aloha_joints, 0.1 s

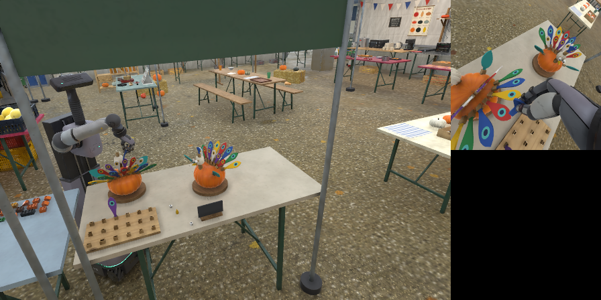R joints 117 34 82 63 -58 -96 -10, 524 -129 346, -42 -13 -90, 60 70 -39, 0, tips 12 34 104, 18 46 105, 5 46 105, -9 36 47. Torso joints 765. Base. Camera 1556 -1067 936, -38 82 -43, 91 40 -5
[2.042, 0.597, 1.434, 1.092, -1.016, -1.678, -0.179, 0.00, 0.012, 0.034, 0.104, 0.018, 0.046, 0.105, 0.005, 0.046, 0.105, -0.009, 0.036, 0.047, 0.765, 0.000, 0.000, 0.000]

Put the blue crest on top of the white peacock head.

[2.038, 0.567, 1.500, 1.135, -0.906, -1.773, -0.368, 0.00, 0.017, 0.066, 0.085, 0.016, 0.028, 0.097, 0.004, 0.030, 0.095, -0.009, 0.036, 0.047, 0.766, 0.000, 0.000, 0.000]
